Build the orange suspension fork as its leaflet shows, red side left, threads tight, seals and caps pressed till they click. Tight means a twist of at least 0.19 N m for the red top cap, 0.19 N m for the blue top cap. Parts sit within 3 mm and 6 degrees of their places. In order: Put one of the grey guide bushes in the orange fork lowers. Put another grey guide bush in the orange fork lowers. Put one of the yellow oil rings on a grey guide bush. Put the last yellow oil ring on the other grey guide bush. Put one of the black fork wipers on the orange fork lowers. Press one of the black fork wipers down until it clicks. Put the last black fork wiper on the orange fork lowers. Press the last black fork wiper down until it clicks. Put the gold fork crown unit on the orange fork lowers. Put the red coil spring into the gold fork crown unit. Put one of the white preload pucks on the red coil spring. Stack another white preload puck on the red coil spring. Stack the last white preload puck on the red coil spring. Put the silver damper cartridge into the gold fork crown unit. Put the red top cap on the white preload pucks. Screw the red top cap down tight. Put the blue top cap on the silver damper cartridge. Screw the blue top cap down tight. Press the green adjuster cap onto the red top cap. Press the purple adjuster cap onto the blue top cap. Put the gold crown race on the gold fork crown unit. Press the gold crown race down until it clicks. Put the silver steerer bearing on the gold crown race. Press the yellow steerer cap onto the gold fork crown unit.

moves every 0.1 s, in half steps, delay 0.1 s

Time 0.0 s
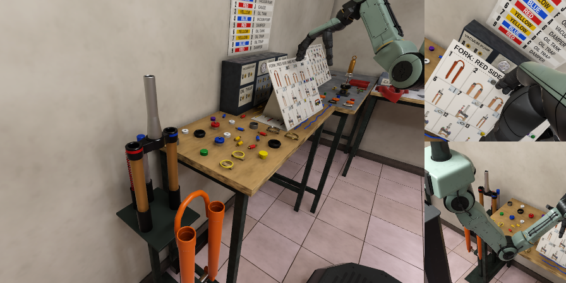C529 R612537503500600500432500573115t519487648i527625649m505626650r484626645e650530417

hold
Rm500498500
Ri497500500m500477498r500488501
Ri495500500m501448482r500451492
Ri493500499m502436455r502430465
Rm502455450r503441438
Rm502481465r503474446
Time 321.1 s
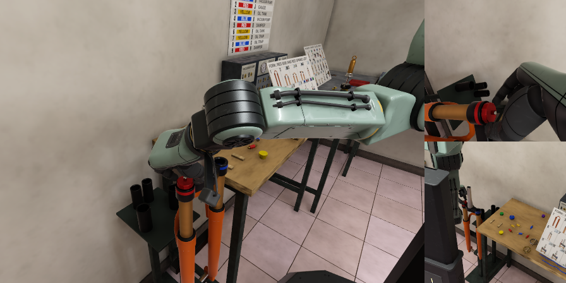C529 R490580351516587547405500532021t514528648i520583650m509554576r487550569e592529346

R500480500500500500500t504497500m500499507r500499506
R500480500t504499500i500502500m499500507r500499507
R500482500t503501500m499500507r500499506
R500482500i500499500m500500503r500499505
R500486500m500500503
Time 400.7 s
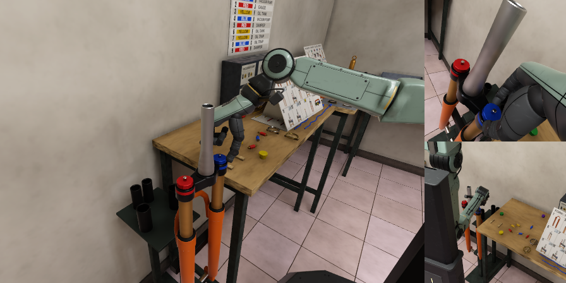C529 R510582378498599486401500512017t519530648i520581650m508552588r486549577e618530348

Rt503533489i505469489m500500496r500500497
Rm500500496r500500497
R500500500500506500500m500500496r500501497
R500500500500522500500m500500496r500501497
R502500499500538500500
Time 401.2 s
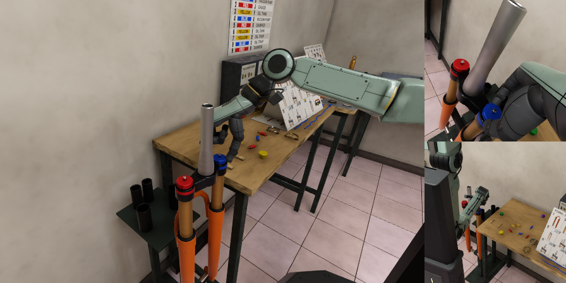C529 R510582378498599486401500514016t519531648i520581650m508552582r486549573e619530348

R502500499500544500500m500500496r500501497
R502500499500544500500
R502500499500546500500
R500500500500546500500t506532489m500502499r500501498
R501500502500544500500
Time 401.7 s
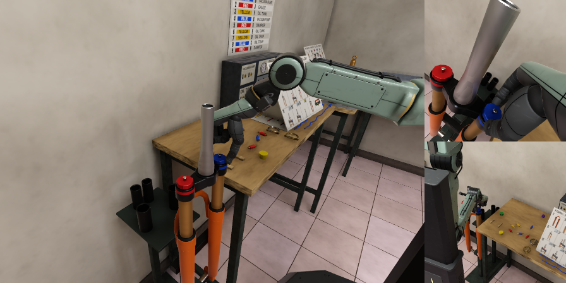C529 R510582378493599488414500552016t517531648i520581650m509552577r486550569e625530347

R503500501502544499500
R502500499502546499500
R501500502500542500500
R501500502500524500500t510533490
Rt512533489
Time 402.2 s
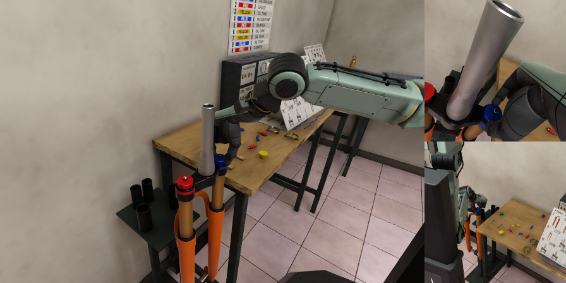C529 R510581377488599492442500582017t514531648i520580650m509554576r486551567e624530350

R502500504
hold
R501500502500506500500
R501498502500518500500t513533489i505470489
R500498500500524500500
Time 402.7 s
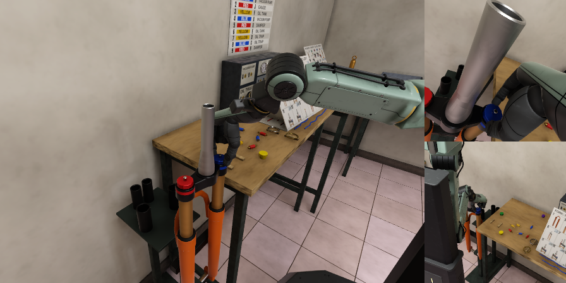C529 R510581377488599492446500584017t514531648i520580650m509554576r486551567e623530351

R500498500500516500500
Rt515533489
hold
Rt517533489
Rt512522494i503480494
R504500503500500500500t503505499i501495499
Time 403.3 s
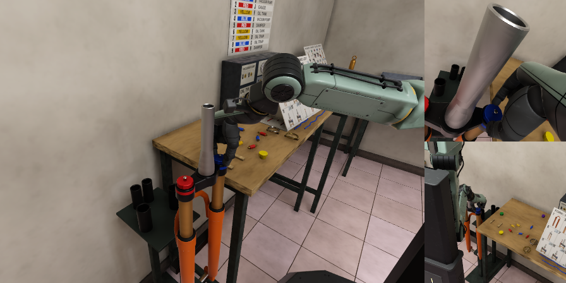C529 R510581377487599493454500589017t513531648i520580650m509554576r486551567e621530351

R504500503500496500500t500499500i500501500
R504498503502494499500i499501500
R503496501500494500500t499500500
R500496500500494500500t499500500i499500500
R500492500500496500500t500497500i500503500
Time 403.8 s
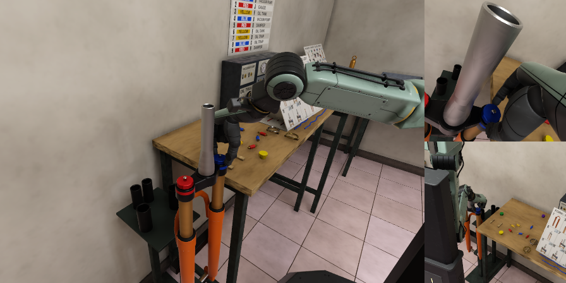C529 R511581378488599493449500586021t512529648i520583650m509554576r486551567e622530351

R500484500500498500500t503495500i500506500m500499505r500498504
R500480500t505496500i500505499m500500507r500497507
R500480500t505499501i499501500m499500507r500497508
R500482500t504501500i500499500m499500507r500499507
R500484500m500499506r500500505
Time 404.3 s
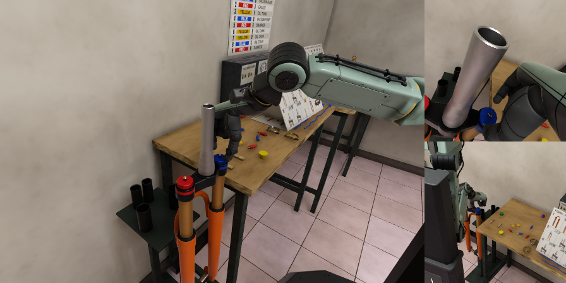C529 R511576378488599493448500585027t517525649i519588650m508553584r486548575e622530351

R500484500i500499500
Rt501500500m500500502r500500502
Rm500500501
hold
Rm500500501
Ri500501500
Rt500494502i500507502
Rt500482503i499519502
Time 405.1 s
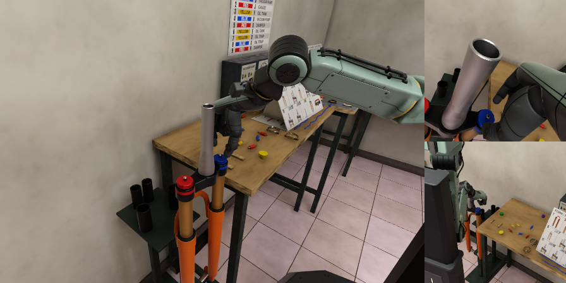C529 R511574378488599493448500585026t519525648i520588650m508552589r486548580e622530351

Rt500471501i500530499
Rt500471498i500528497
Rt500480496i501518496
hold
Rt500496499
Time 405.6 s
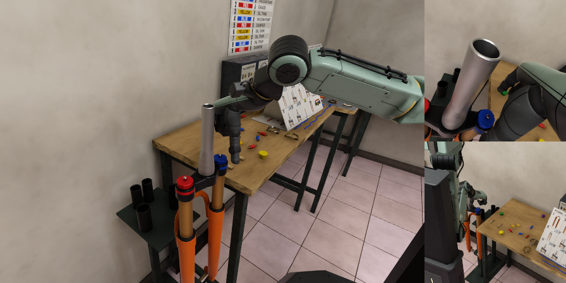C529 R511574378488599493448500585077t519491649i519623649m508552589r486548580e622530351

Ri500501500
hold
hold
hold
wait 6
R500488521t500507501i500491502
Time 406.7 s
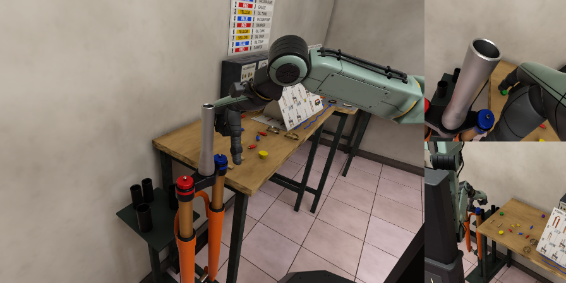C529 R511574378488599493448500585083t519487647i520625648m508552589r486548580e622530351

R500480546t500511501i500488502
R497492570501500497500t500512501i500487501
R495512587504500495500t500511500i500489500
R492524591506498494500t500510500i500490500
R489532590509498491500t500510500i500490496
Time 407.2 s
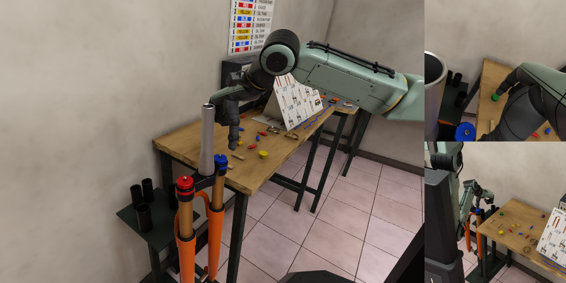C529 R510574395491599494447500585058t519503649i520608650m508552589r486548580e615531350

R485540585511498487500t500510495i500490490
R478546578514496483500t501511488i501490485
R469556560518494479500t502510484i502491485
R460564544522494474500t501506487i502491490
R461564533523494476500t501506491i502491496
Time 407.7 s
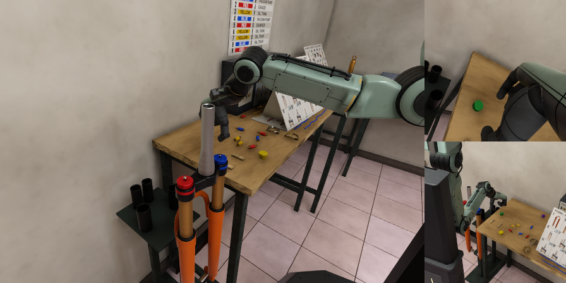C529 R505587416507600505444500583032t521520635i522590632m508552590r486548580e598530357

R468560524519494481500t501506495i501497499
R481540515512496489500t501506498i501496500
R493514504t500505500i499500500
R499502498503500501500t499499502i500496499m500500499r500500499
Rt500499500i500499500m499500500r500501500
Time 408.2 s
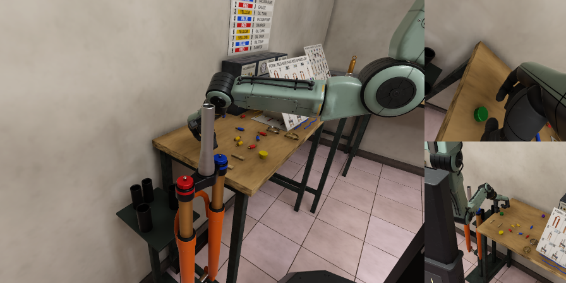C529 R500597421519597517441498581020t522528629i523583630m508552589r486548580e590528360

Rt500502499
Rt501505498i500497500m500500499
R500512500t501501499i500500501m501500500
R501526502t500501500i500499500
R501532502t500501500i500501500m500500501r500499500
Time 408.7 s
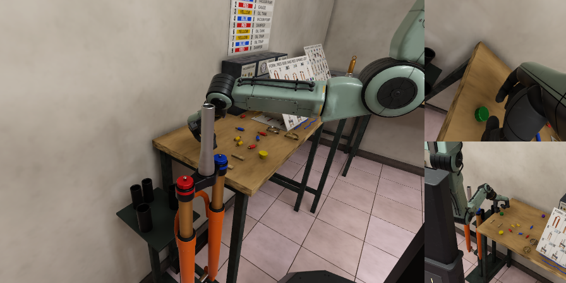C529 R500598421519597517441497581017t522530628i523580630m508552589r486549580e590528360

R500532500i500501500
R499522498500500500500
hold
hold
hold
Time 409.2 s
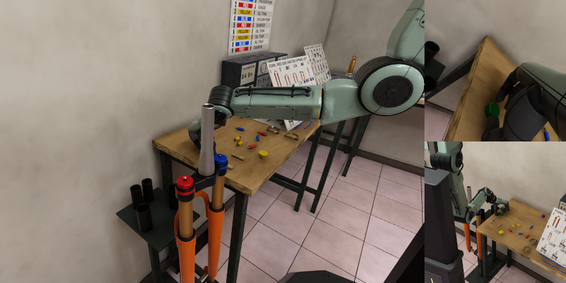C529 R500605421519597517441497581017t522531628i523581631m508552589r486548580e588528360

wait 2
Rt500502501i500497500
Rt500504501i501495500
Rt500504500i501495500
Rt500503500i501495500
Rt500502500i500495500
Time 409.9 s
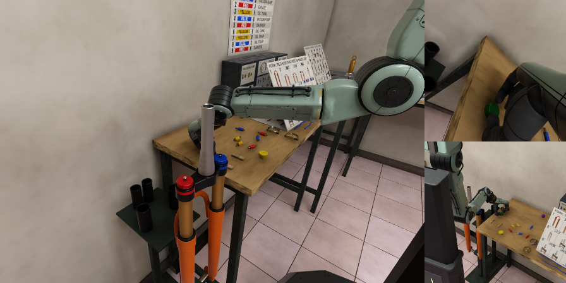C529 R500605421519597517441497581011t522534629i524577631m508552589r486548580e588528360

Rt500499500i500499500
Rt500501498i500497498m500500499r500500499
Rt500505497i501494496m500500496r500500497
Rt501509496i502492496r500500496
Rm500500496
Rt501510496i502489496m500500496r500500496
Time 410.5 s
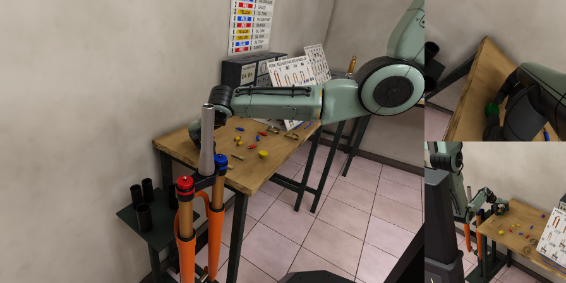C529 R500605421519597517441497581010t523535629i524575631m508552585r486548576e588528360

R500496500m500500496
R500490500m500500496r500501497
R500480500m500500496r500501497
R500478500
Rm500500497r500501497
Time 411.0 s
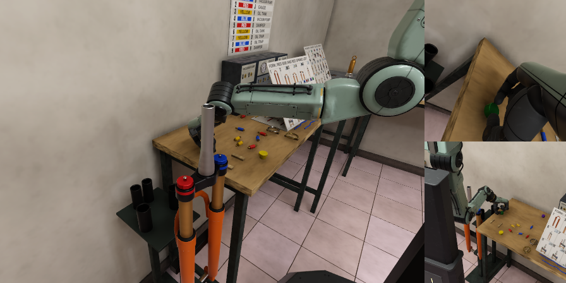C529 R500601421519597517441497581010t523535629i524575631m508553579r486549571e589528360

hold
R500500500m500501498r500501498
hold
Rm500501499r500502499
hold
R502498499
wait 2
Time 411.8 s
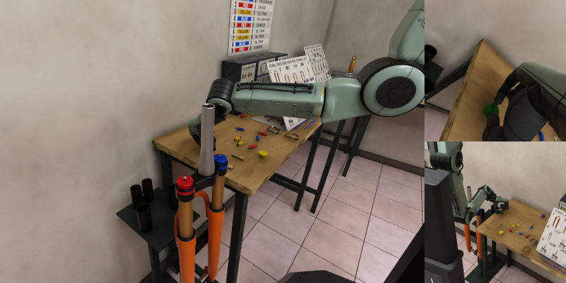C529 R500601421519597517441497581010t523535629i524575631m508554576r486552568e589528360

R493466495
R483430489
R470418473
R461422457
R454432443
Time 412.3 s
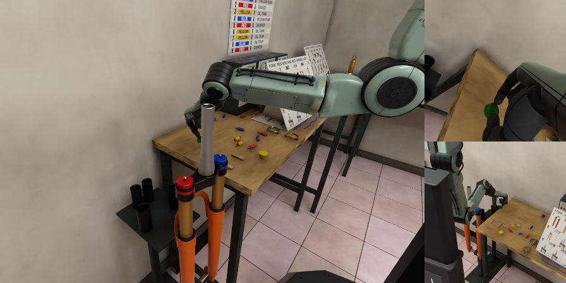C529 R495587417519597517441497581010t523535629i524575632m508554576r486552568e587528359

R451444431
R455456420
R455466413
R461478407
R468486406
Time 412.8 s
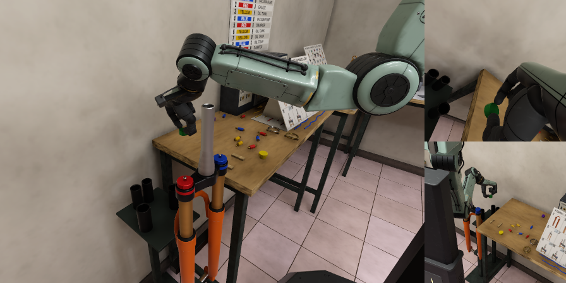C529 R483574396519597518441497581010t523535629i524575632m508554576r486552568e578525354

R477494403
R490500401
R508508400
R522512406
R541514421
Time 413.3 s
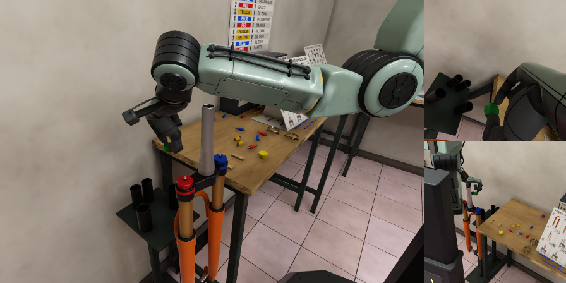C529 R480574368519597518441497581010t523535629i524575632m508554576r486552568e576525347

R554512437
R546510450
R530506463
R515504481
hold
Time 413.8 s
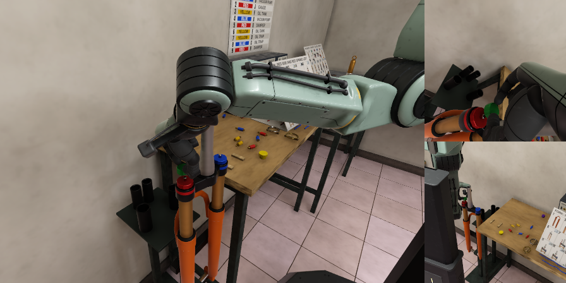C529 R491576353519597518441497581010t523535629i524575632m508554576r486552568e584527344

hold
hold
hold
hold
hold
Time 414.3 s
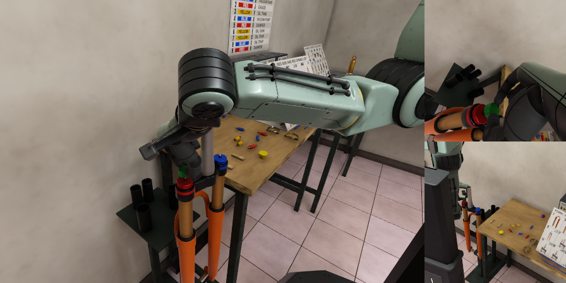C529 R491576353519597517441497581010t523535629i524575632m508554576r486552568e584527344

R501506497
R501510497
R502510499
R500510500
R500510500
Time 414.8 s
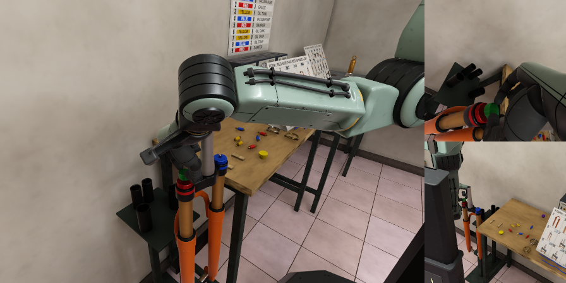C529 R491578353519597517441497581010t523535629i524575632m508554576r486552568e584527344

R500508500
R500504500
hold
hold
R500506500
R500512500
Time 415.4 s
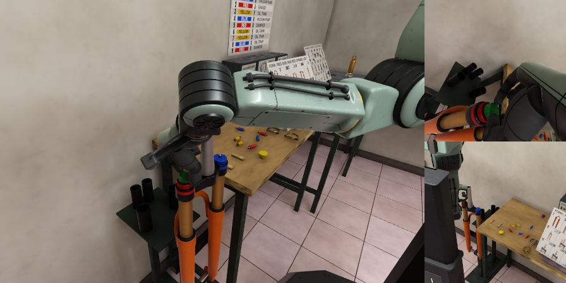C529 R491580353519597517441497581010t523535629i524575632m508554576r486552568e584527344

R500514500
R500516500
R500516500
Rt502509497i502489495
hold
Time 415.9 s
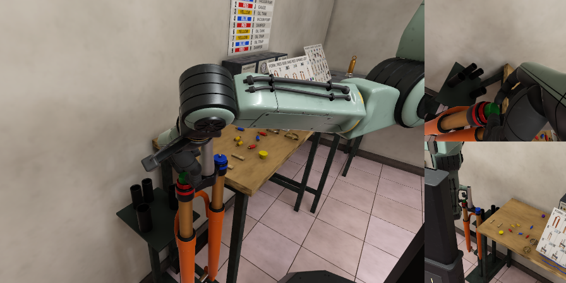C529 R491581353518597517441497581010t522535629i524575631m508554576r486552568e584527344

hold
R500508500
R500500500
R500496500
R500494500
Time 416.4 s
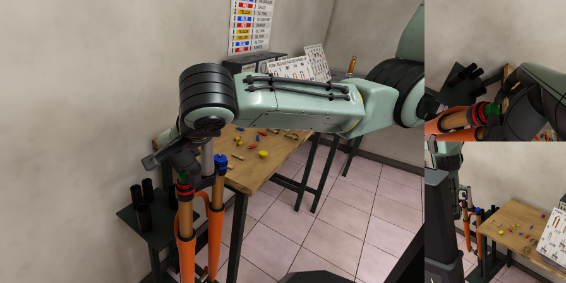C529 R491580353519597517441497581010t522535629i524575631m508554576r486552568e584527344

hold
R500494500
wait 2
Rt501508497i501492496
Rt500503499i500497499
Rt500499500i500501500
hold
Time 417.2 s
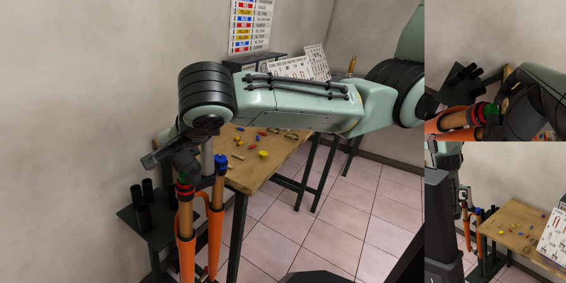C529 R491580353519597517441497581010t523534630i524574632m508554576r486552568e584527344

R502498499t500498500i500502500
Rt500497500i499505500m500499504r500498504
Rt500495500i499507499m500500507r500497507
Rt499497499i499505499m500500507r500497508
Rt499500499m500500507r500499506
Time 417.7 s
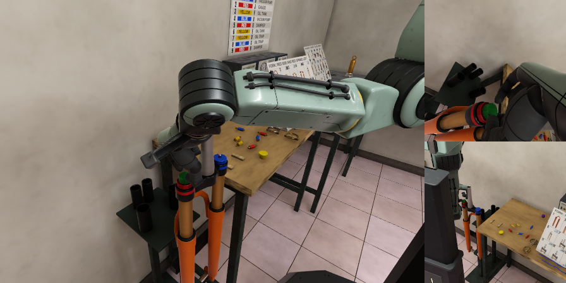C529 R491579353519597517441497581018t523530630i523580631m508553581r486549573e584527344

R500500500m500499506r500500505
Rm500499505r500500503
hold
R500498500
R499494498
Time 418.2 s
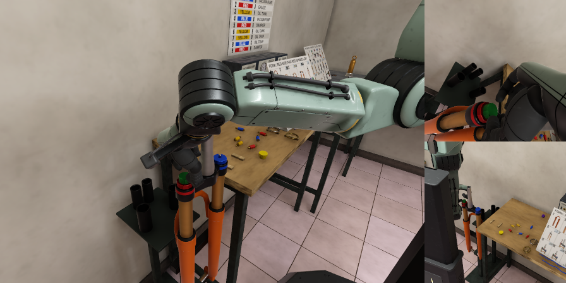C529 R491579353519597517441497581017t522531629i523582631m508552589r486548579e584527344

R498488496
R495476496
R493470495
R495480496
R499492498
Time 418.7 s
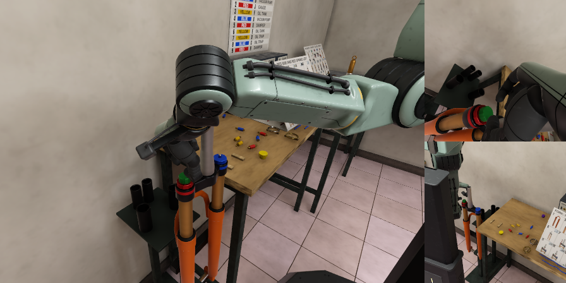C529 R489574352519597517441497581017t522531629i523582631m508552589r486548579e582526344

hold
hold
R486484517t500502500i500498500
R473468535500502500500t500501499i500498499
R467472561497508504500t501504498i501495498m500500498r500500498
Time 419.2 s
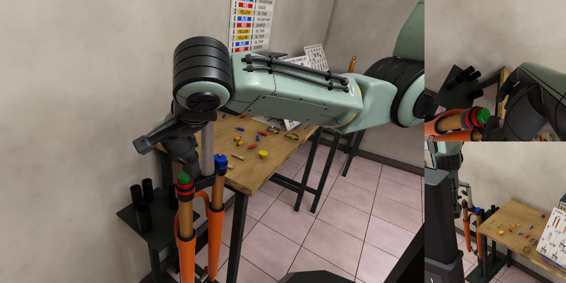C529 R488571354519597517441497581016t522532629i523581631m508552589r486548579e580526344

R469486585495514507500t501500500i500499500m500500501r500500501
R480496597494516510500t500502500i500497500m500500499r500500499
R493500601496516509500t500500501i500502501m500500501r500500501
R505504602496516509500
R512506603498514508500r500500501
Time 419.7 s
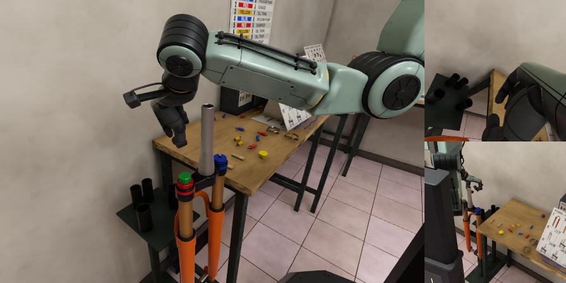C529 R482569379515598510453498588012t523534628i523578630m508552589r486548579e577525352

R517508600499514510500t500499500
R521510598499514510500
R525512598498514508500
R528514598498514508500
R530514598500514509500
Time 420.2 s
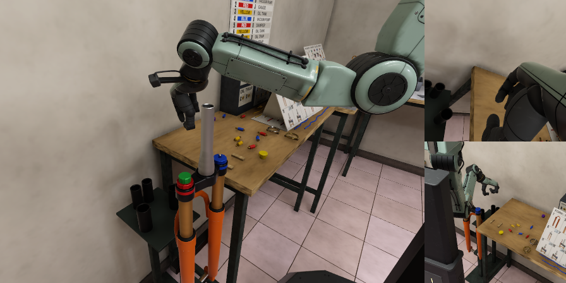C529 R487571406508600504465499594014t522533629i523580630m508552589r486548580e581526359

R532514597500514509500
R531514595500512509500
R531516595499512507500
R531518595499514507500
R531516595500514509500
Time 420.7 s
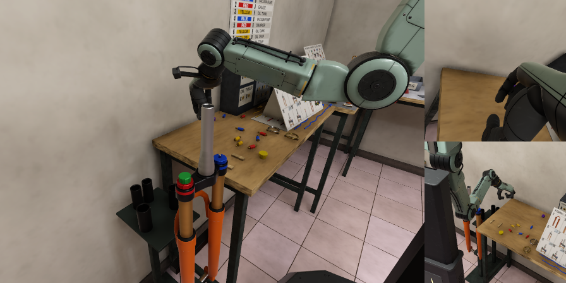C529 R496576433501600502478499597014t522533629i523580630m508552589r486548580e583526366

R529516596502512508500
R529518596502512508500
R526518595500512509500
R524518596500512509500
R520520596501514506500
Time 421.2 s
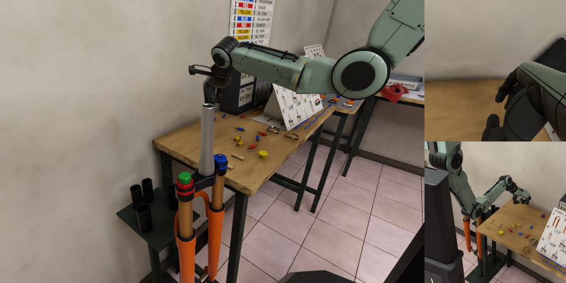C529 R503580457494600501488498599014t522533629i523580630m508552589r486548580e582524374

R515520596501514506500
R514520597502512508500
R513522595502510508500
R510522590503508505500
R505520577502506504500
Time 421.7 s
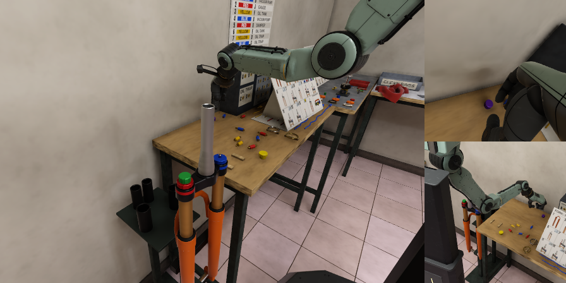C529 R507586484487599502500498600014t522533629i523580630m508552589r486548580e576517390

R501510545
R500502513
hold
hold
hold
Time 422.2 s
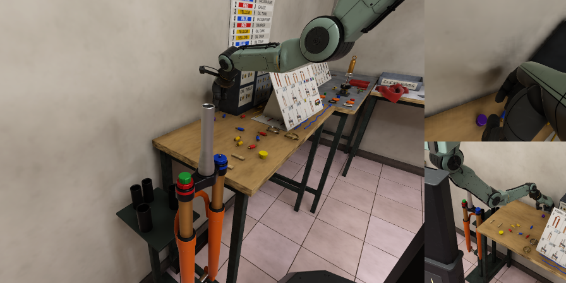C529 R509589495486599502503498600014t522533629i523580630m508552589r486548580e572511399

hold
R498502501
R497502499
R497500499
hold
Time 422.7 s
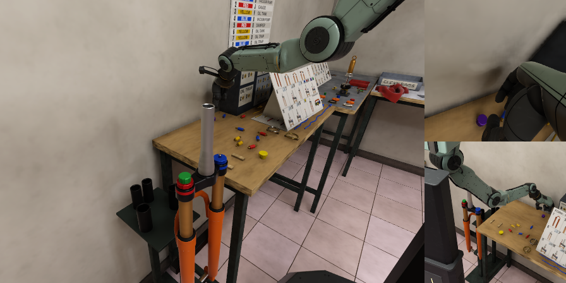C529 R508589495486599503503498600014t522533629i523580630m508552589r486548580e572511399

hold
hold
R500504500
R500518500e500518500
R500532500e502536499
